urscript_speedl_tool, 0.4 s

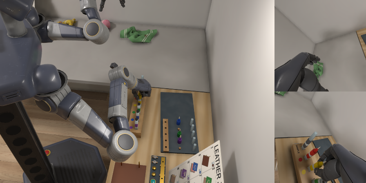R 16 930 865, 0 100 0, 84 0 54, 4, tips 16 33 125, 16 60 125, 7 44 73, -10 41 65, -22 40 58. L -125 660 1224, 0 100 0, -91 0 -40, 96, tips 15 12 123, 21 -106 124, 4 -106 125, -13 -107 122, -28 -104 102. Base. Camera 1041, 0 72 69, 100 0 0

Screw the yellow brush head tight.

speedl(in_tool([0.000, 0.000, 0.000, 0.00, 0.00, 0.00]), a=5) # right
rq_move(223) # right
set_thumb([-0.013, -0.045, 0.010]) # right
set_index([-0.004, 0.043, 0.010]) # right
set_middle([0.000, 0.000, 0.000]) # right
set_ring([0.000, 0.000, 0.000]) # right
set_little([0.000, 0.000, 0.000]) # right
speedl(in_tool([0.000, 0.000, 0.000, 0.00, 0.00, 0.00]), a=5) # left
rq_move(0) # left
set_thumb([0.000, 0.000, 0.000]) # left
set_index([0.000, 0.000, 0.000]) # left
set_middle([0.000, 0.000, 0.000]) # left
set_ring([0.000, 0.000, 0.000]) # left
set_little([0.000, 0.000, 0.000]) # left
set_base([0.000, 0.000, 0.000])
